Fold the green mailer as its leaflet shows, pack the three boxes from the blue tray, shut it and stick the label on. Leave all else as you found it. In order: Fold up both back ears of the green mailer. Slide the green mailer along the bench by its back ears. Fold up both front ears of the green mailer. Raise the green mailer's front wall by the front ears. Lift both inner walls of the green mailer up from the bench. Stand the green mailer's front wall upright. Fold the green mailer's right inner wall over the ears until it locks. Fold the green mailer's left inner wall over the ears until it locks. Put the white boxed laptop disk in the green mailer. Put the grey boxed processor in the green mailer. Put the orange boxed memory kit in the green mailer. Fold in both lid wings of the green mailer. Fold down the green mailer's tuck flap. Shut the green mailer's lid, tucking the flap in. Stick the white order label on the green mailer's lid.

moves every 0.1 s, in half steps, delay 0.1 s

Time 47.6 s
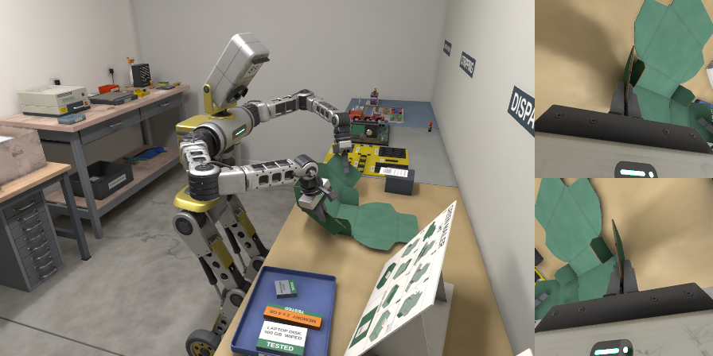C524 R542648498541590517446539425003e453597459 L578648587519590460489462408003e539592675

R520516487474500453500 L519518493485504448500
R522520486474502453500 L521524492486504450500
R522520489477502458500 L520522490489504455500
R521516492482502471500 L515520493494502466500
R515510493488502484540 L511516495499502479540
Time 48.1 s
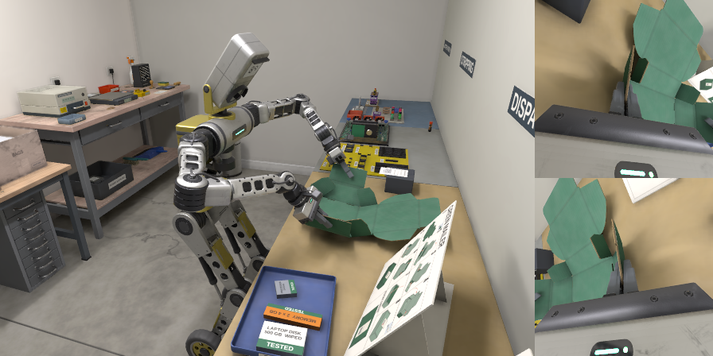C524 R547653496574567500464539415003e446604458 L584653584555567450469461414003e537600680

R509504495494502494540 L506510499499502491540e502504496
R503500498499502498540 L502506499501502497540
R500500500500502500540 L501502502500502500540
R500500500500502500540 L501500502500500500540
R500500500500500500517 L501500502500500500514
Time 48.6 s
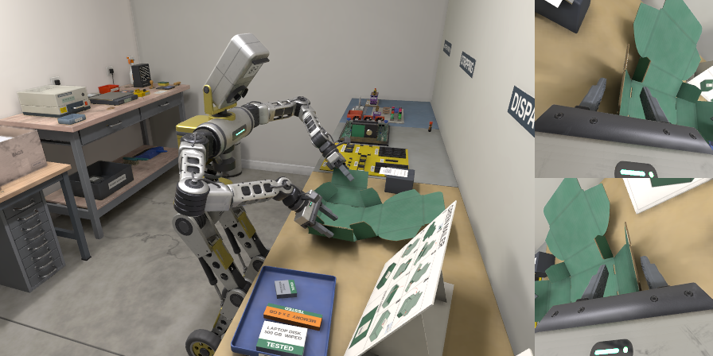C524 R549654495577563497466538414084e447605459 L585654584558563449465462414087e537600680

hold
hold
hold
hold
R496478490503494512500 L507476512506502513500
R494452483508488525500e497450495 L511450526511506526500
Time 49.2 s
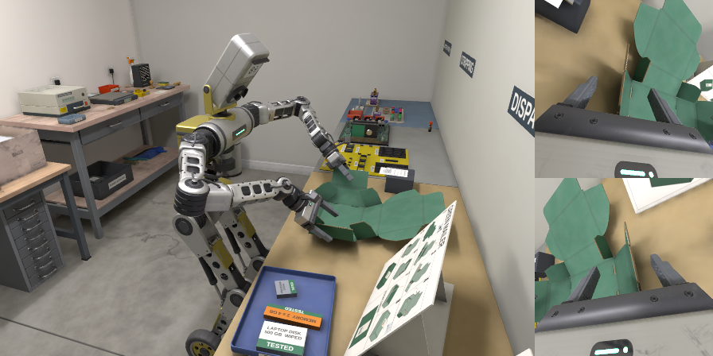C524 R549653494575566499466537414090e446604458 L585653585556566449466463414090e536598680

R493436476511486529500e497448499 L512432530512510530460e491466505
R487432468513484532500e500468500 L512422530512512530460e490454506
R484436465517486536520 L508416528513514529468
R483458475526502531500 L494416518514518519500
R487486487532520525500 L479436504515522509500
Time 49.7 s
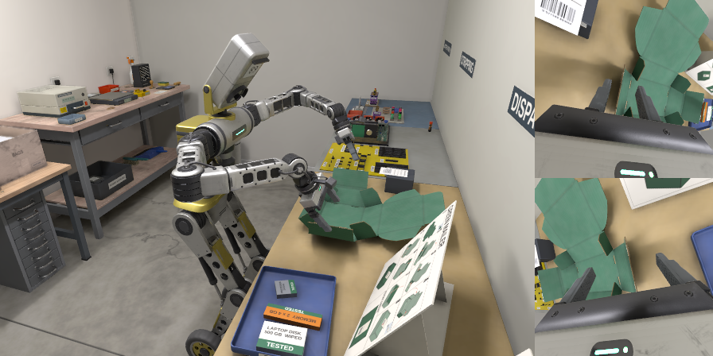C524 R545637486553583516462540417110e447595458 L587631592531583454465465413044e535587681

R490500492532528522500 L462466484520528495500
R489504490534530521500 L448492464523534484500
R488506488534532521500 L439504453524538478500
R490506487532532522500 L438506451524538478500e516470465
R490508487532530522500 L437508454525538480500
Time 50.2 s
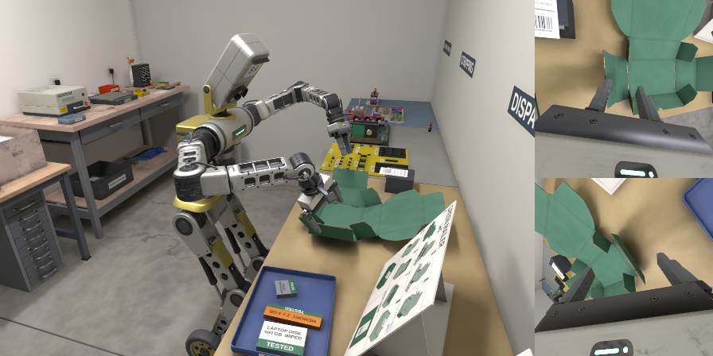C524 R543637483541586530432551447110e448595459 L573628584530588462436489424044e538580674

R488510488534530521500 L437508454525538480500
R490512487534530521500 L439508453525538480500
R490510487532530522500 L440512452524538478500
R491510489532530522500 L442520456522538479500
R494510490534530521500 L445530461524538481500e514476431
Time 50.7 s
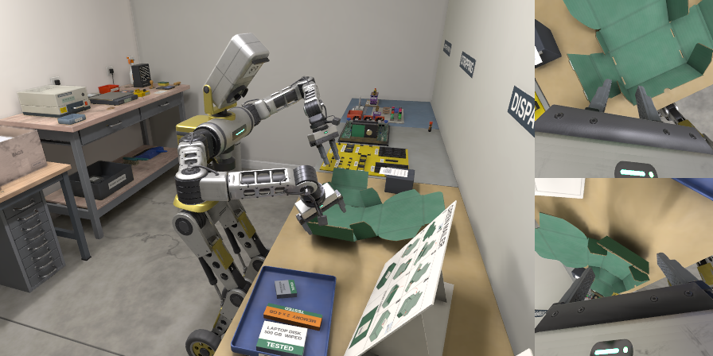C524 R540640480535581546412546486110e449598459 L557631571536589472414520453044e543573658

R494510490534530521500 L448540464525538480500
R495510491532530522500 L450546465524538478500
R498510492532530522500 L451550466525538480500
R499512494534530521500 L453552465525538480500
R500518493534528521500 L453554465524538481500
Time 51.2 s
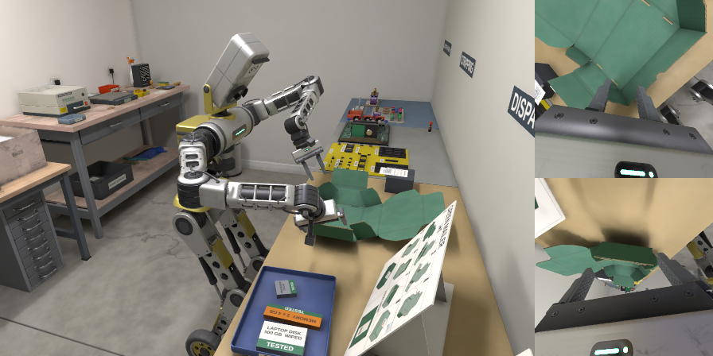C524 R539643478534571561406524524110e449601459 L543643561544587479410544494044e546570635

R507528493536524520500e521516504 L451552466522538479500
R523552500538512516500 L454552467524538478500
R538570505541502513500e579564529 L458548469522534482500e480508407
R538564509533500508500e578570536 L476528480513520490500
R530550510523500507500e566556539
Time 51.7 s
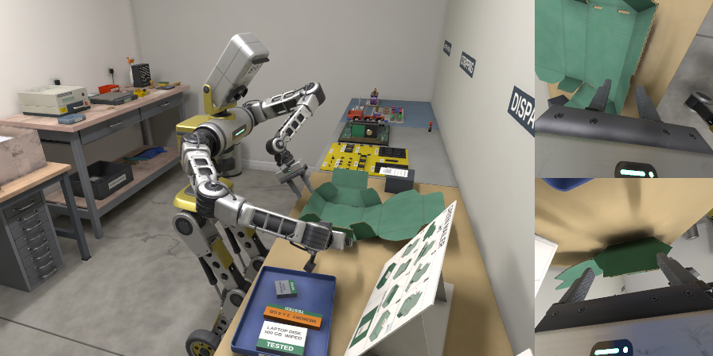C524 R545656478532551580407499538110e464613464 L532656553552583480422556529044e543573612

R527538509518500506500e567544544 L498498501
R526538508518500506500e575538557
R515526505511500503500e554524542
R504510502
hold
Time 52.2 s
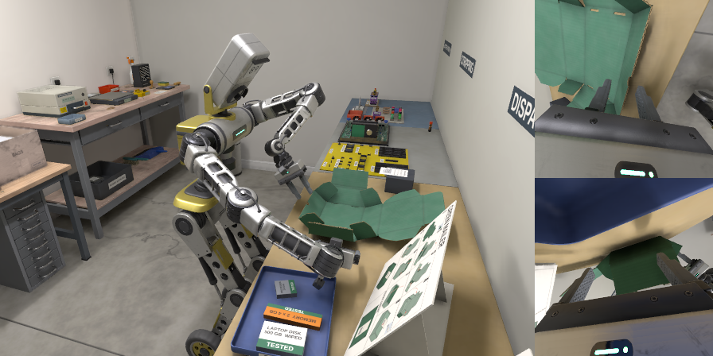C524 R550664480530542586407491537110e478621475 L532656553552583480422556529044e543573612

hold
L514526496501500497500
L525550492499500494500
R502500499 L527552491
L525542492
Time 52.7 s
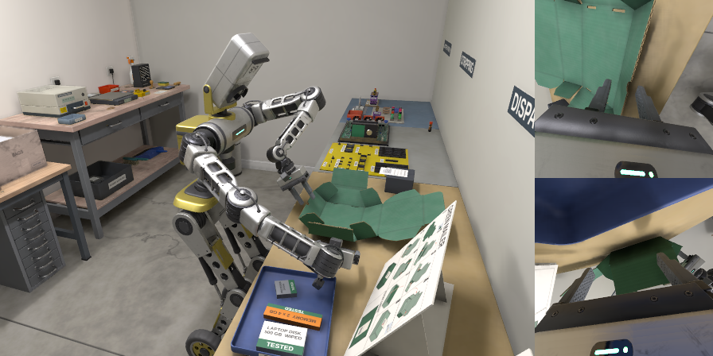C524 R550664480530543585407491537110e478621475 L536664552554581480424558529044e544578609

L525538492
L524534490
L515520493
hold
hold
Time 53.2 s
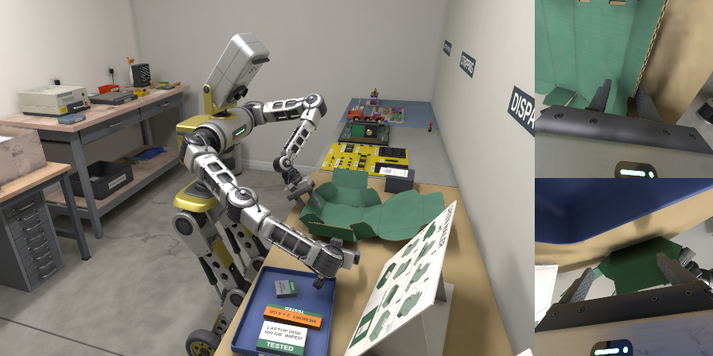C524 R550664480530543585407491537110e478621475 L541671550554581480424558529044e545583609

L500500500500500500460
L500500500500500500460
L500500500500500500460
L500500500500500500488
hold
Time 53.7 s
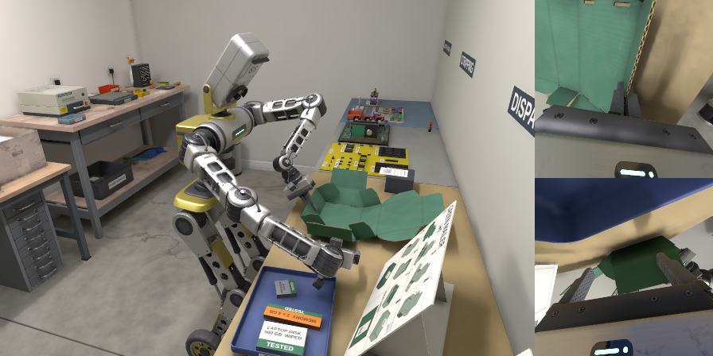C524 R550664480530543585407491537110e478621475 L541669550555581479425559528003e545583609

hold
L499508503
L503504501506500513500
L503502501508500521500
L495502503510500524500
L485502507508500525500
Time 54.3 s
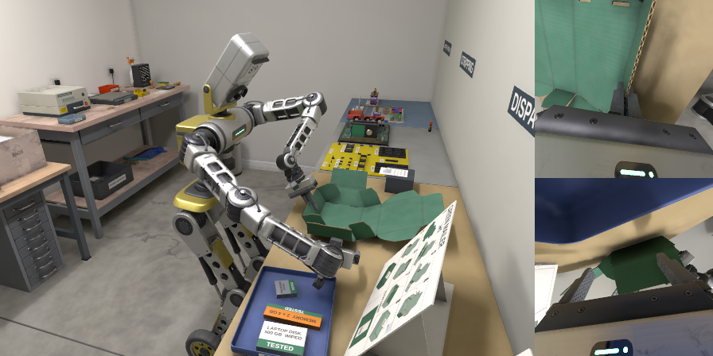C524 R550664480530543585407491537110e478621475 L541669550546587483419549531003e546582612

L477502509508502525500e503492517
R497500499 L472502512510502524500
R485504491488500500500 L470504512510502524500
R474508485476500498500 L471504511511502526500
R479514496477500497500 L470504512511500526500
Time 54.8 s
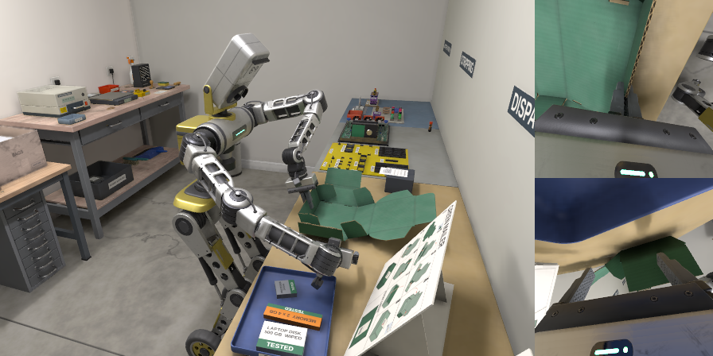C524 R547665478530550581407495537110e470620469 L536668552528595489411530535003e547581615

R495520515487498498500 L472504512509500527500
R511522526493498500500 L476502510509502527500
R518520529 L477502509510502524500
R513512520 L483504506510500524500
L490504504510500524500
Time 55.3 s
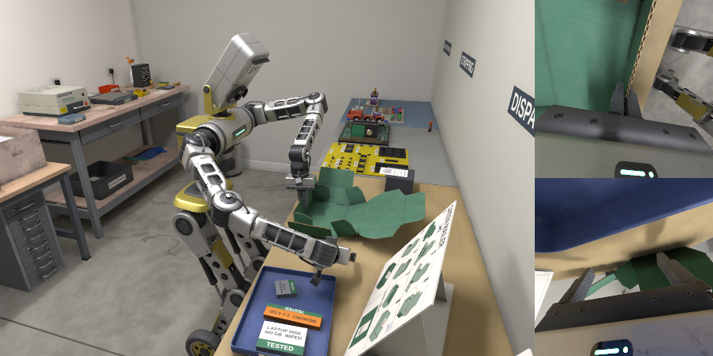C524 R549669484530555578407498537110e468621469 L530668554507600497407508537003e548584618

hold
L495504503502500508500
hold
hold
R528510530497500499500
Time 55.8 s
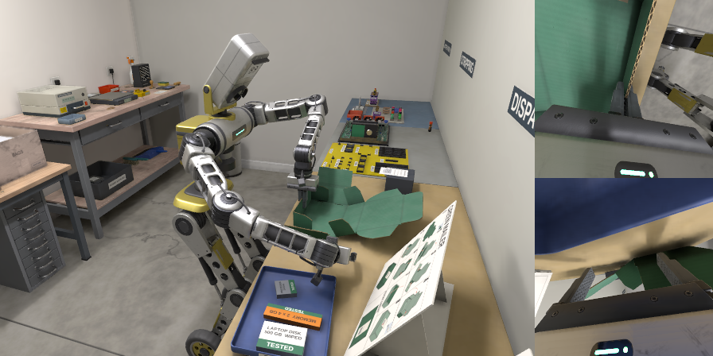C524 R549669484530555578407498537110e468621469 L530668554501600499407501537003e548586618

R553518559
R546508561508502502500
R529492543521502504500
R518482533530502503500
R514480531535504504500 L498504501
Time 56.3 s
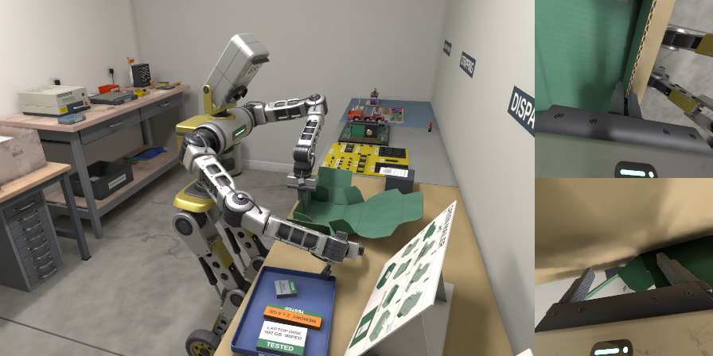C524 R558670497530546584407492537110e477625476 L530668554501600499407502537003e548586618

R509482530536504509500e523530533
R508486533533502508500e521532539
R505488532527496498500
R502486529518490484500
R496484524508490474500
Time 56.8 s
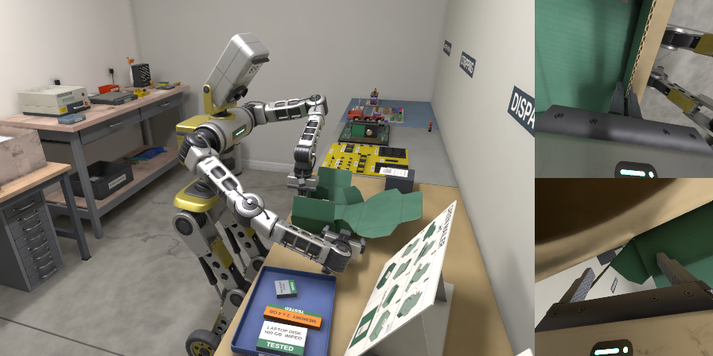C524 R560665505528521594407484532109e484631485 L530668554500600500407500537003e548586618

R491482520499490468500
R486482516494494466500
R482482516491498466500
R472482515490500464500
R464480517490500464500e427512460
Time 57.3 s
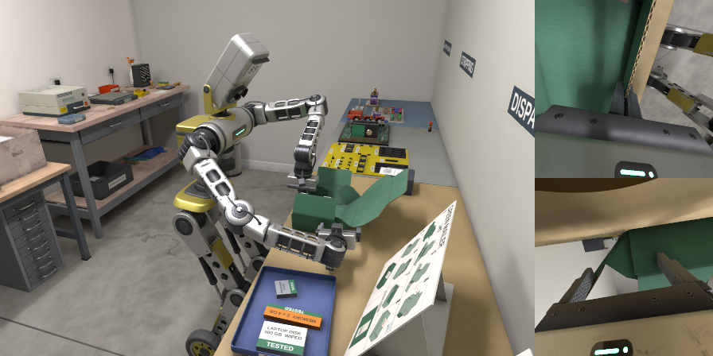C524 R555661509529518594405515527110e472635478 L529668555500600500407500537003e549586618

R445480524491500466500e412510460
R432480530494500471500e404508462
R449478524505502492500
R478476514515504517500
R494472509519506528500
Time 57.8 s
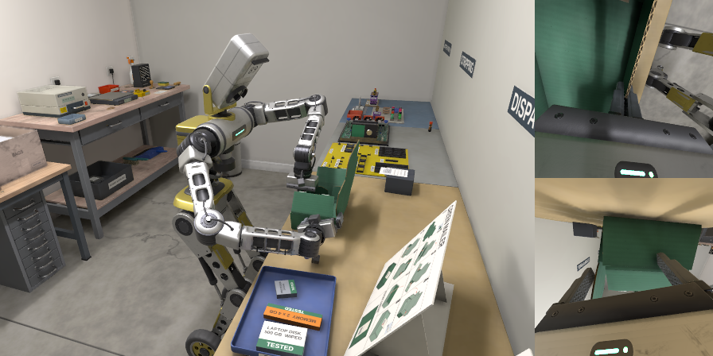C524 R543655514534514593409527530110e454636470 L529668555500600500407500538003e548586619

R496472509520506530500e488508503
R499474510522506529500e489516509
R502480515518506526500e492518510
R508504528512504516500
R513526541
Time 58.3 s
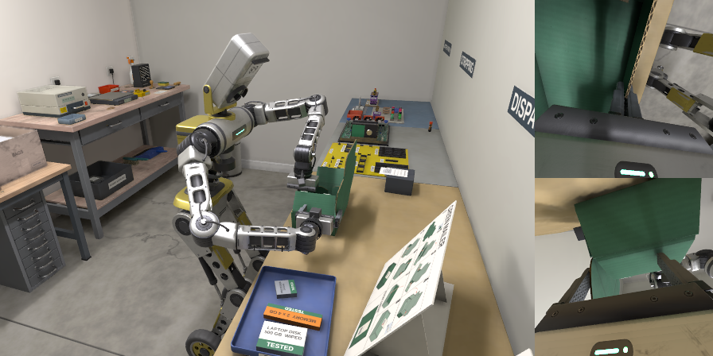C524 R544650518538507592407500538110e451639471 L529668555500600500407500537003e549586618

R512530535
R508526521
R503522512
R502518511
R503520512
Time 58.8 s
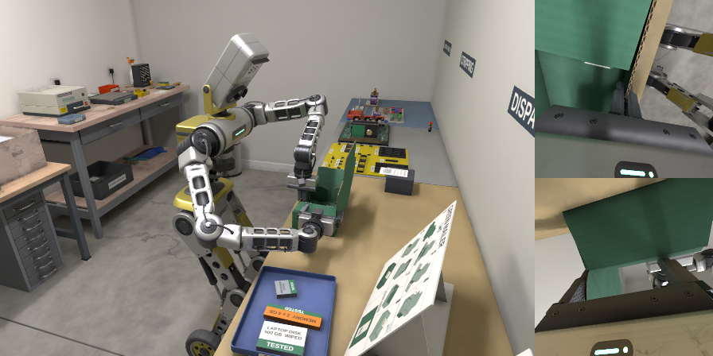C524 R546653523537505593407499537110e454642474 L529668555500600500407500537003e549586618

R505522516
R506524517
R505526516
R503524512
hold
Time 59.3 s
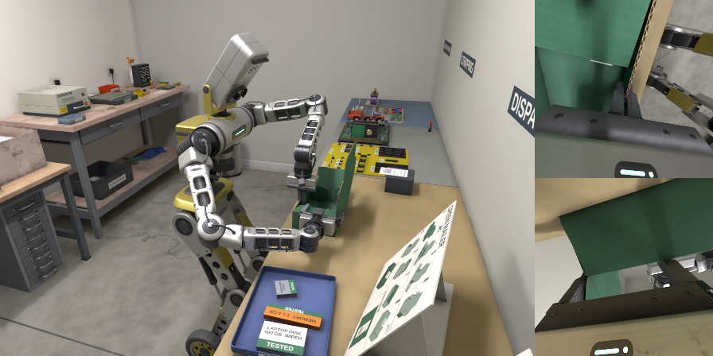C524 R546654525537505593407498537110e455643475 L529668555500600500407500537003e549586618

R502520511
hold
hold
hold
hold
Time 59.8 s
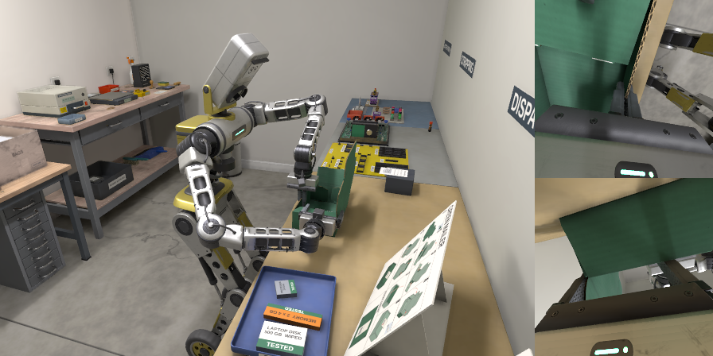C524 R546654525536506593407498537110e455643475 L529668555500600500407500537003e549586618

hold
L502504499500500500540
L502504499500500500540
L502502499500500500536
hold
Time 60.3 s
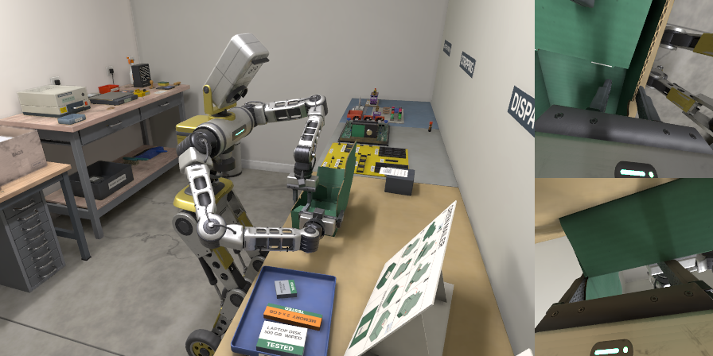C524 R547654525536506593407497536110e455643475 L529669555500600500407500537050e549586618

hold
hold
hold
hold
L503478498500500500506
L510438496500498500500e495464510
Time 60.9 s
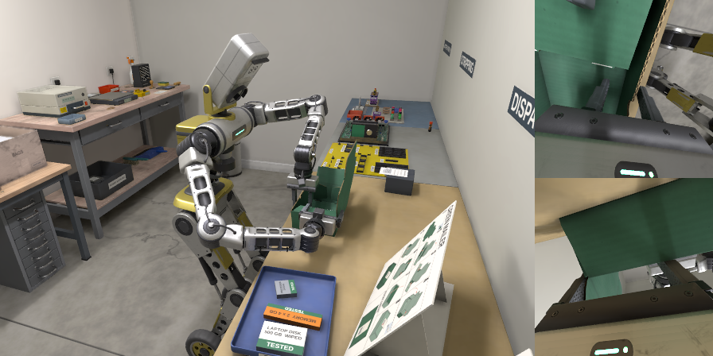C524 R547654525536506593407497536110e455643475 L529667554500600500407500537056e548585619

L518422491500480500500e492454510
L527434483500452500500e491464501
L533456470500434500500e490478487
L534472460500430500500e489490471
L533484450500428500500e488496461
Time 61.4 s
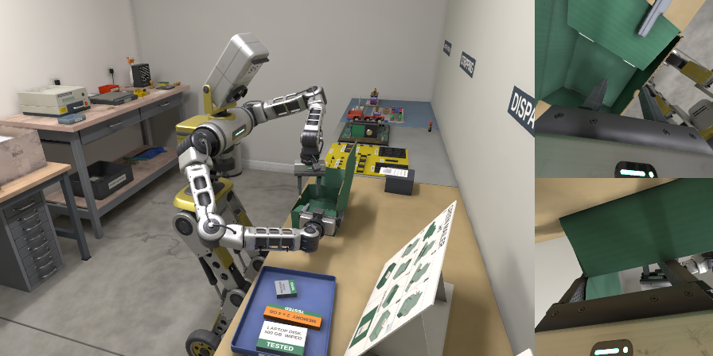C524 R547654525536506593407497537110e455643475 L537651548500600500400500494056e546577617

L531492443500428500500e485500448
L526498439500428500500e482506443
L522500437500428500500e478508445
L515504437500428500500e474512438
L506508438500428500500e472514442
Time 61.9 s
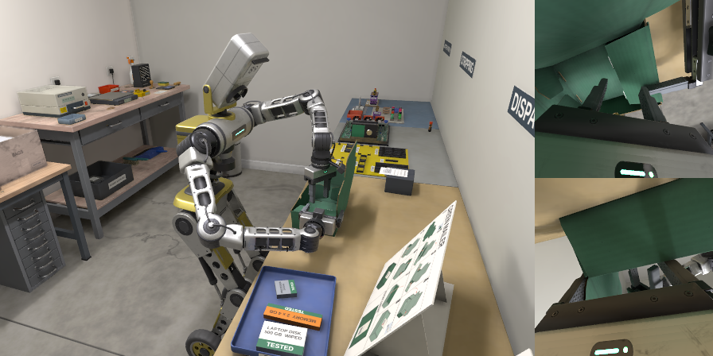C524 R547654526536506593407497537110e455643475 L543650532500600501427500432056e540579601

L500520442499434498500e472520442
L495536449499442498500e472526447
R497510502 L493558462497460499500
R492498498 L495584480498482501500
R487490487 L496578493500496500484
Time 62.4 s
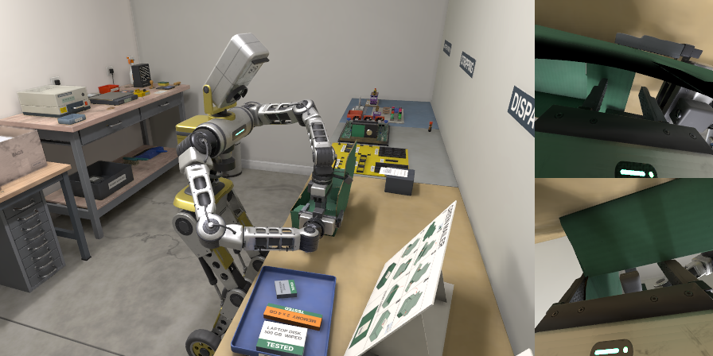C524 R546654526537507593407498537110e454642474 L542663520500600500463500407056e535588589

R486490473 L495550499
R488496472 L492524495497502499460
L495514491497502499460
L496508493500500500500
R502502499
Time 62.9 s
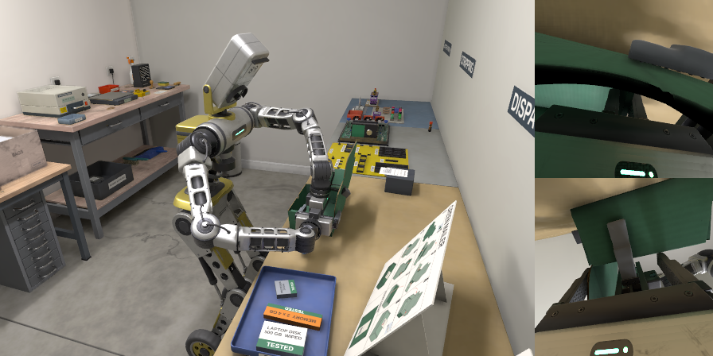C524 R543653521537507593407500537110e451641473 L540670519500600501463501407011e533593587

hold
hold
hold
R502510499 L500512500497502502504
R502518499 L500518500
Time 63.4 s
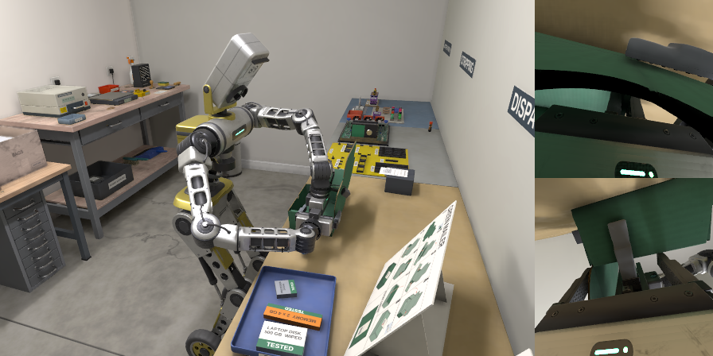C524 R543653521537507593407500537110e452641473 L540670519500600500463500407009e533593587

R500524500 L499524498495500503500
R500528500 L499530498493500504500
R500538500 L499534498493502504500
R500544500 L499538498495502503504
R500544500 L500532500499500503504
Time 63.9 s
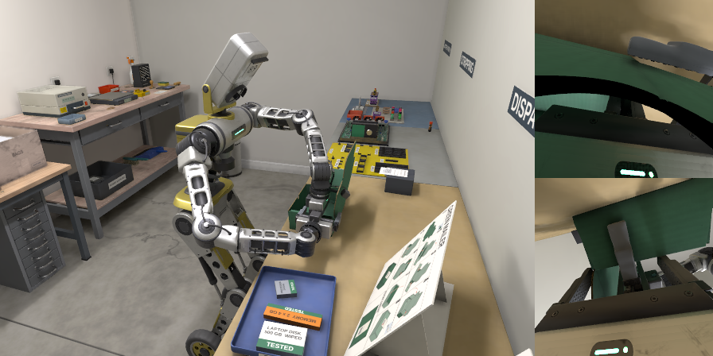C524 R543654521537503593407497537110e452643474 L540672518500600498463498407011e534594587

R500544500 L501528502504500500500
hold
hold
hold
hold
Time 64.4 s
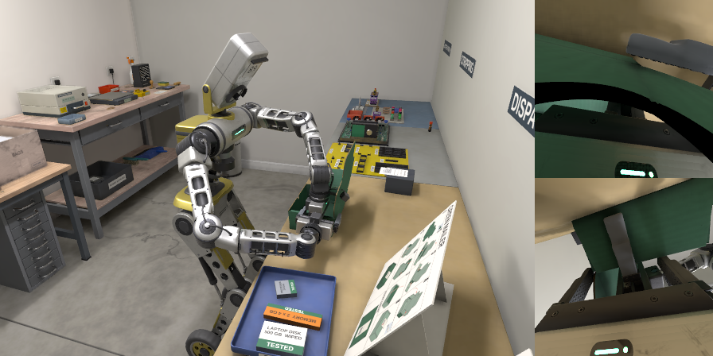C524 R544655521537502593407495537110e453643475 L540674518501600499463500407010e533595586

L501514502501502502527
hold
L503506498
hold
L503494498
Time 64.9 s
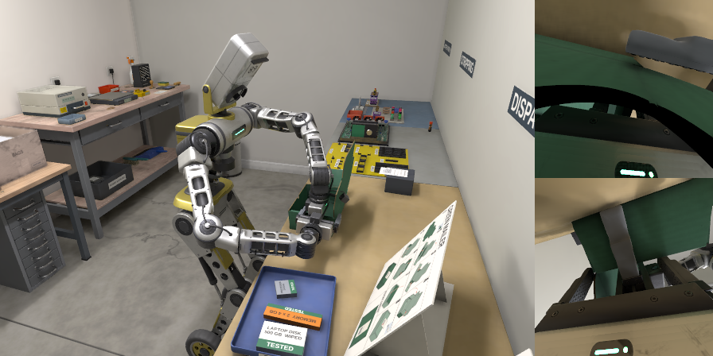C524 R544655521536502593407495537110e453643475 L540675519500600500463500407037e533596586

L503456498
R499536498 L503414501
R499528498 L508396509
R499520498 L511400522501500502534e510434531
R499518498 L518416545500500500500e521434553
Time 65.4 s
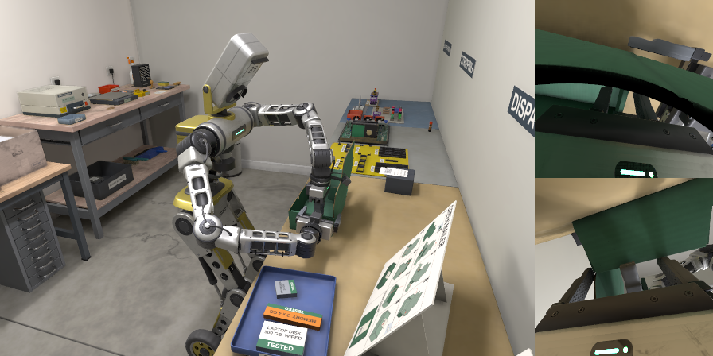C524 R544655521536504593407495537110e452643474 L541654521500600500463500407054e535584591

L526434569497500499500e534444578
L533458588495500499500e539454598
L535476596493500500500e535464607
L534484599493500500500e528474612
L533486600492498498500e519480612
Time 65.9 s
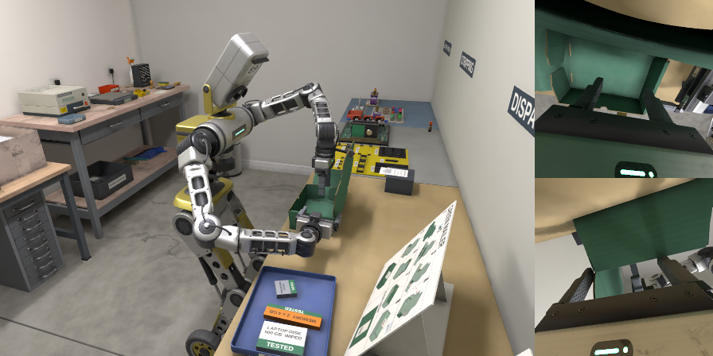C524 R544655521537505593407497537110e452643474 L549642545502600494463495407071e544572618

L533486600493498497500e512486615
L533486600493500497500e503494613
L534490599492500498500e496502613
L537494599492500498500e490512614
L539498598490500499500e482518612
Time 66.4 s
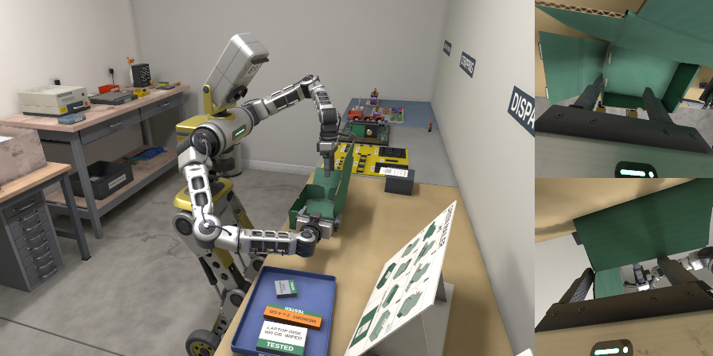C524 R544655521537505593407497537110e452643474 L558639572505599485463488408071e545571650

L541502597490498499500e475526609
L541504597490498499500e468532604
L541506597489498497500e462538598
L541508594487498498500e456538590
L540518593488500500500
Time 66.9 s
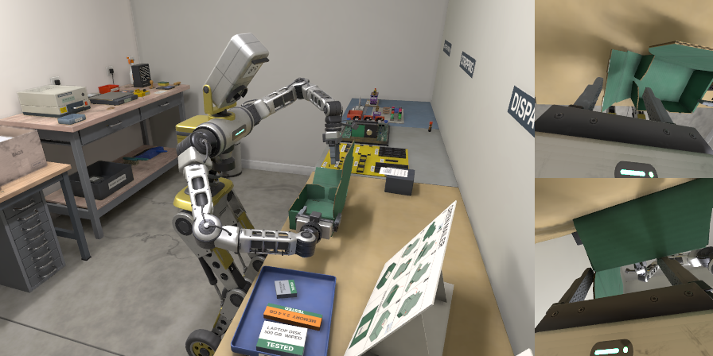C524 R544655521537505593407497537110e452643474 L569639599507596474464478409071e535580678

L535540584487500501500
L527558568486498504500
L517542539
L507516512498500501500
hold
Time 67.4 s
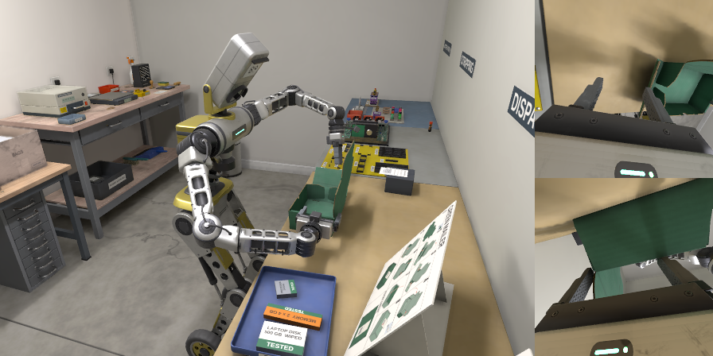C524 R544655521537505593407497537110e452643474 L574648614505594465465469412071e528589689

hold
hold
hold
L502500496
hold
hold
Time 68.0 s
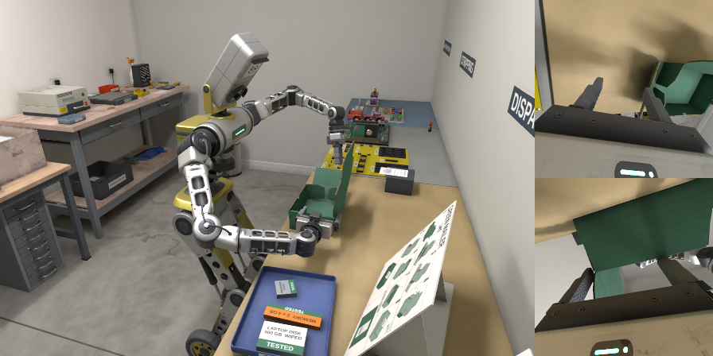C524 R544655521537505593407497537110e452643474 L575648613505594465465469412071e528589689

hold
L490542504498500501500
L480574503497500502500
L472550466494498501500e509508492
L466504422490498499500e524486474
L465484400488498496500
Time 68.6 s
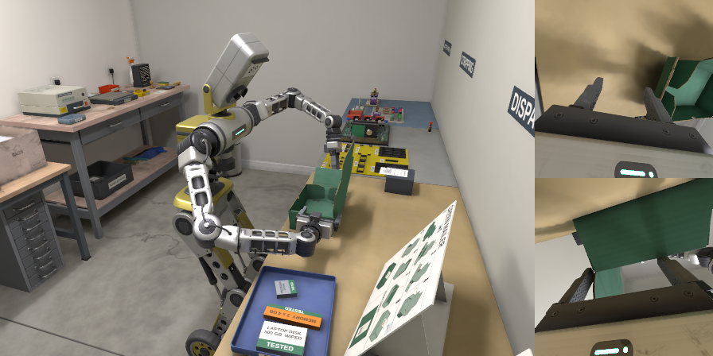C524 R544655521537505593407497537110e452643474 L570658608505592462466466413071e530590687

L466486399487496494500
L463496394488496491500
L469498399492494486500
L475510417500492481500e543474425
L484522435510492478492
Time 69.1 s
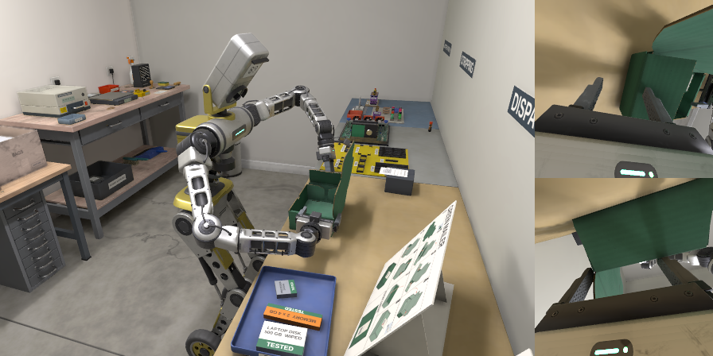C524 R543655521537505593407497537110e452643474 L560655582515588454466461414070e540585672

L493530455520494471500
L502544476530494465500
L507558489534494463500
L509562495533496466475
L507546500520498479500
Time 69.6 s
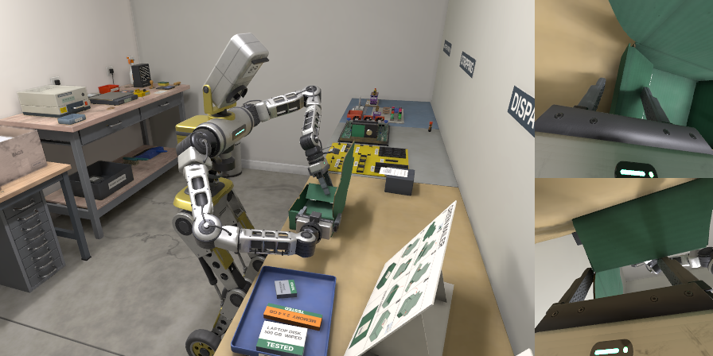C524 R544655521537505593407497537110e452643474 L559666573543587475463492407049e550585646

L505524501506500491462
L506510506
L508508514503498501500
hold
hold
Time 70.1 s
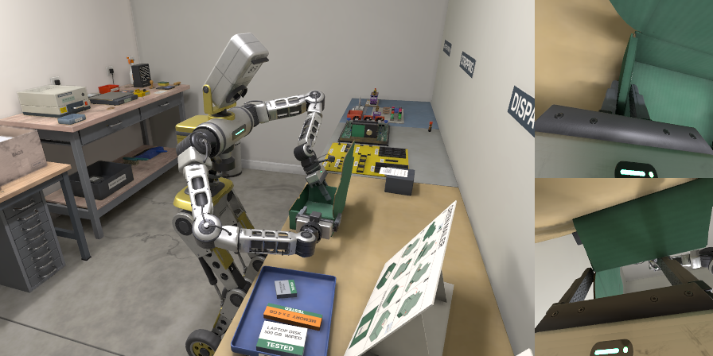C524 R544655521537505593407497537110e452643474 L559669573549584478463498407017e550587645

hold
hold
hold
L503520501501500502497e501504490
L503530501
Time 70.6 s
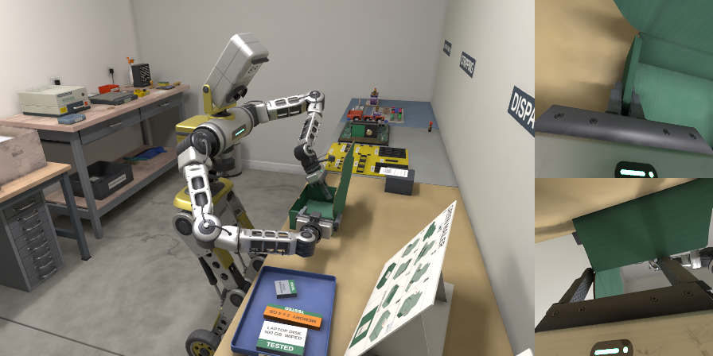C524 R544655521537505593407497537110e452643474 L560669574550584480463500407009e550586644

L503542501
L504546502502498503504
L504538502
hold
hold
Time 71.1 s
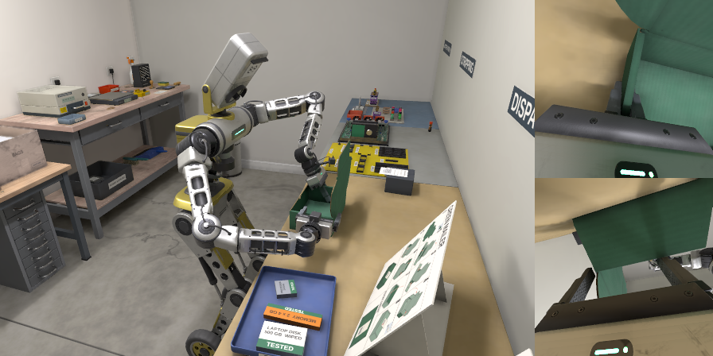C524 R544655521537505593407498537109e452643474 L560672574548585481463500407010e550588643

hold
R485492464 L511528503508500490517e505528485
R471466429492500498500 L516526504516502483500e506536475
R464456410488502500500 L515524502511500484500e505532478
R461470414480500505500 L512518500502498492510
